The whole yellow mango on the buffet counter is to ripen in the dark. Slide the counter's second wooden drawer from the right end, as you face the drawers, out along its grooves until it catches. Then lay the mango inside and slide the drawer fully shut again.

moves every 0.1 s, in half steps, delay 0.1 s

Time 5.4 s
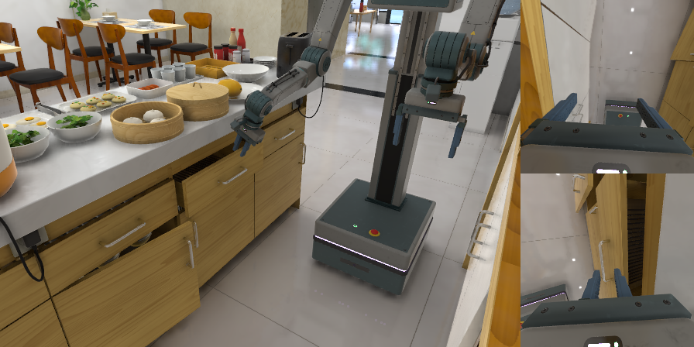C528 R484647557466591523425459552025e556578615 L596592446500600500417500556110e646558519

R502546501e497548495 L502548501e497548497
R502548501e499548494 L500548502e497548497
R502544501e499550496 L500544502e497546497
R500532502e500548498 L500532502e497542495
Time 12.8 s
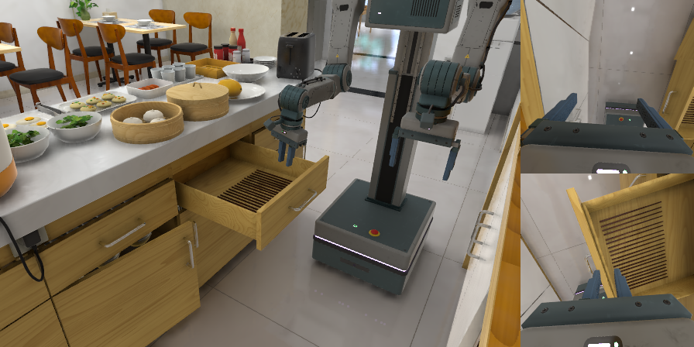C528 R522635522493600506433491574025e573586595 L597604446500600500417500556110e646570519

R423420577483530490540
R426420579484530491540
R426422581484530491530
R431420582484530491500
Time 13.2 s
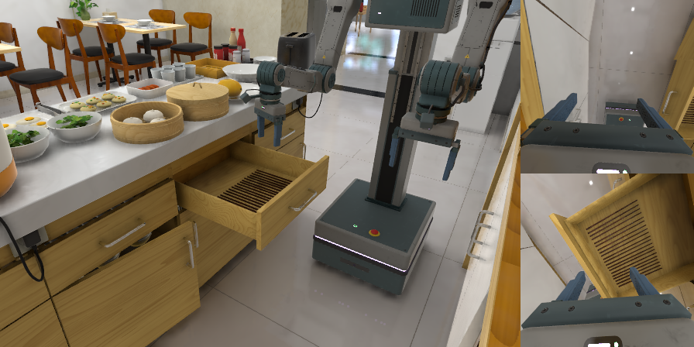C528 R509621535499600496447503585092e561590607 L597604446500600500417500556110e646570519

R431420582484530491500
R433420583486530493500
R434420585487530495500
R436418587488530494500
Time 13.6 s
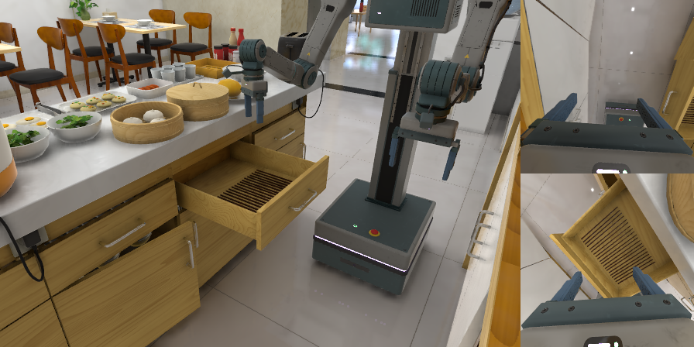C528 R495606551502599486466514593093e541588627 L596604446500600500417500556110e646570519

R438416588490530494500
R443414589492530494500
R445414591496530493500
R449414592499530494500
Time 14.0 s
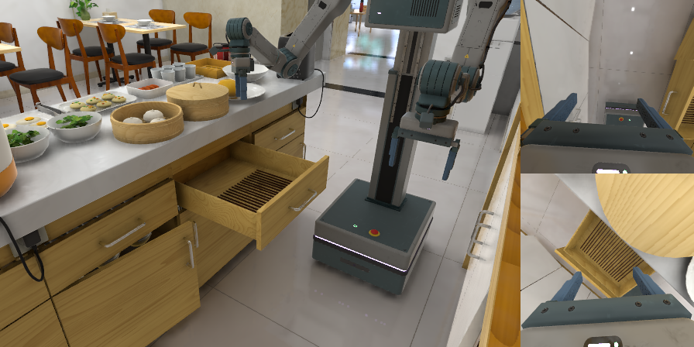C528 R484592566502598480484520597093e525580646 L596604446500600500417500556110e646570519

R452414595501530494500
R455418599503532495500 L502498501
R458422604505534497500
R464434611508536498500
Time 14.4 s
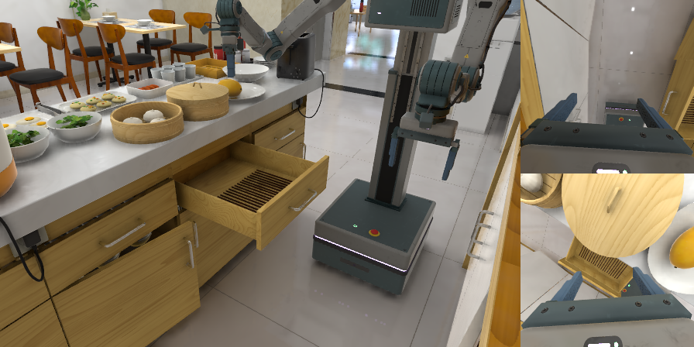C528 R476578583502598481503519598093e512565665 L596604446500600500417500556110e646570519

R473452615511538502500
R485484612512540507500
R500516605513540513500
R513550593516540517500
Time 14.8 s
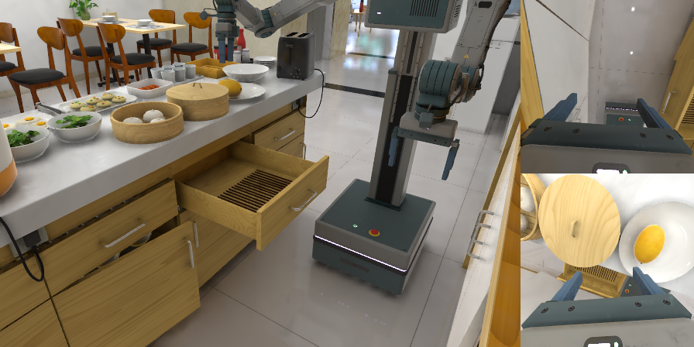C528 R472574600496599487523514596093e507550684 L596604446500600500417500556110e646570519

R521572583517538519500
R527584572514534517500
R527582562512530518500
R524566550509522514500
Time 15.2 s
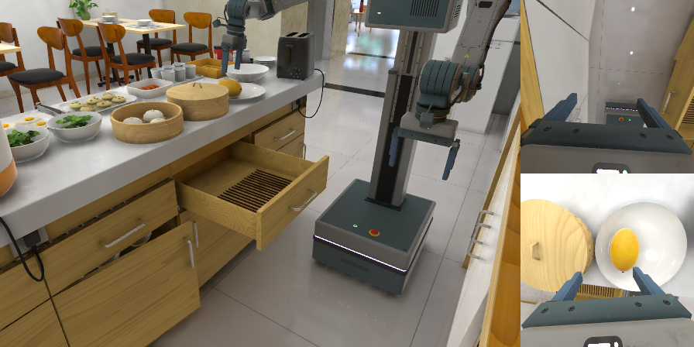C528 R476588615483598499544508589093e509533703 L597604446500600500417500556110e646570519

R519546537507516511500
R512522524
hold
hold
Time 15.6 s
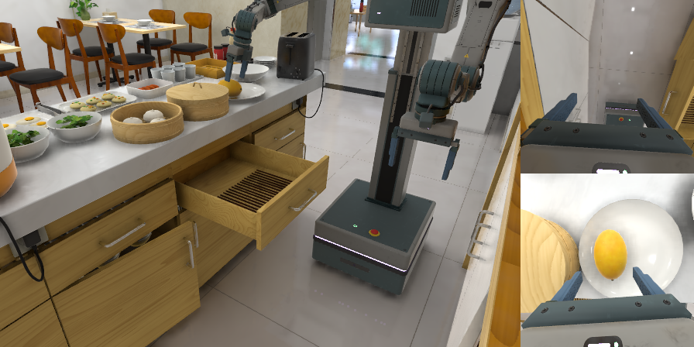C528 R478594619478597504550508586093e510533705 L596604446500600500417500556110e646570519

hold
R502498501
hold
R497506507500502502497
R487522515500504502500
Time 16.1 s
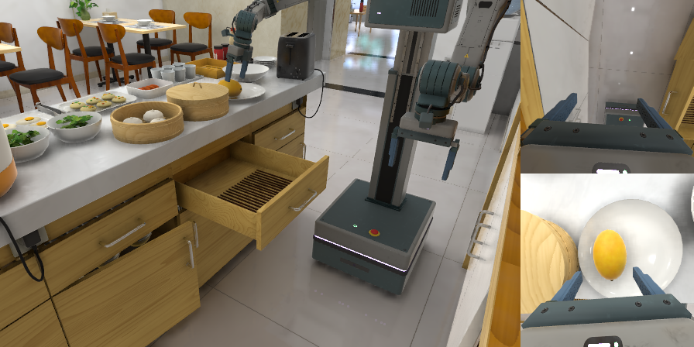C528 R478595620478598504550508586093e510533706 L596604446500600500417500556110e646570519

R477540524501506504500
R469554528500506502497
R471554525500504502500
R478548520
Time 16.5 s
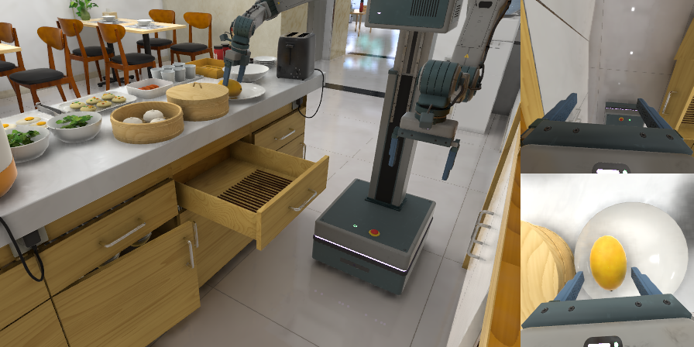C528 R474601622477597505553508585087e512535706 L596604446500600500417500556110e646570519

R487530513
R496514507
R501502504
hold
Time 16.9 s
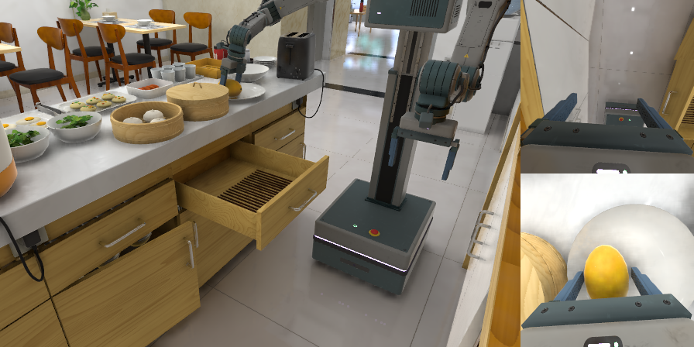C528 R471608625477597505553508584087e515541706 L596604446500600500417500556110e646570519

R502496501500500500497
R502496501
hold
hold
hold
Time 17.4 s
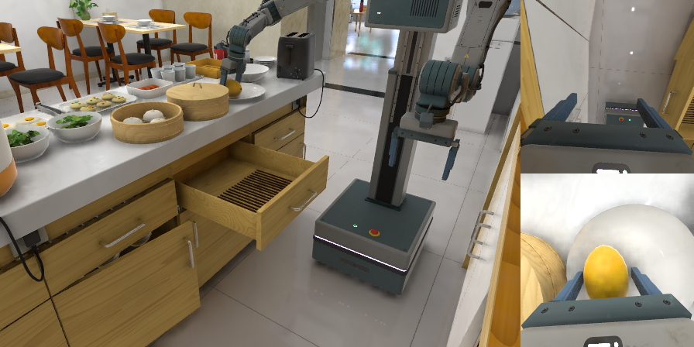C528 R471608625477597505553508584087e515541706 L596604446500600500417500556110e646570519

hold
hold
R502496500500500502497
hold
R502496501500500500497
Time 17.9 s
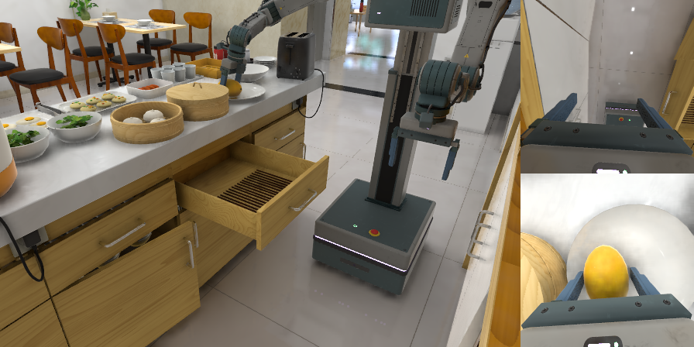C528 R471608625477597505553508584083e515541706 L596604446500600500417500556110e646570519

hold
R502496501500500500497
hold
R502496501500500500497
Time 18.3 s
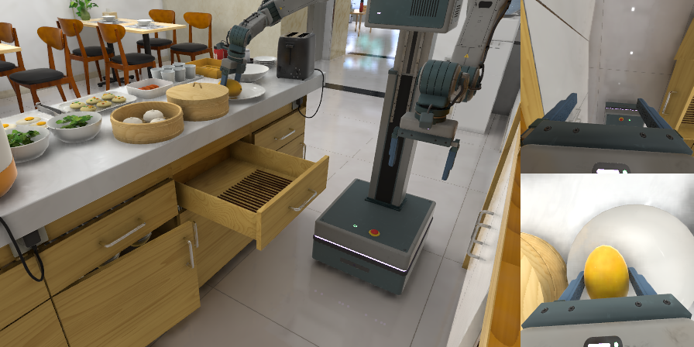C528 R471608625477597505553508584077e515541706 L596604446500600500417500556110e646570519

hold
R502498501500500500497
hold
R504496501500500500497
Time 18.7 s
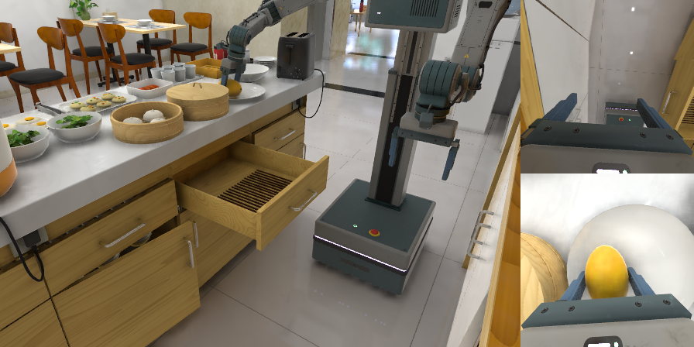C528 R471608625477597505553508584073e515541706 L596604446500600500417500556110e646570519

hold
hold
R504484499
R505460497500500500497
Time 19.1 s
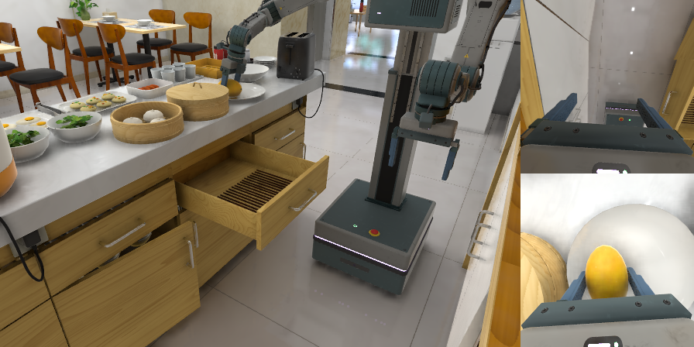C528 R471608625477597505553508584071e515541706 L596604446500600500417500556110e646570519

R505428485498500500500
R506400472496498499500
R504382454491498498500
R498376439487496497500
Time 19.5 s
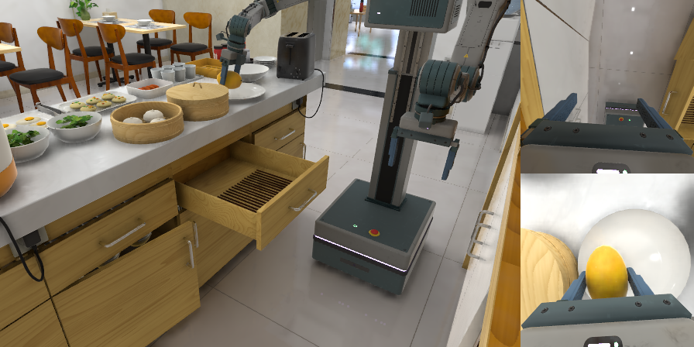C528 R471594621478597503553509584071e509529705 L596604446500600500417500556110e646570519

R493380424485494497500
R490392412483492498500
R494412403482492502500
R500438395485494506500
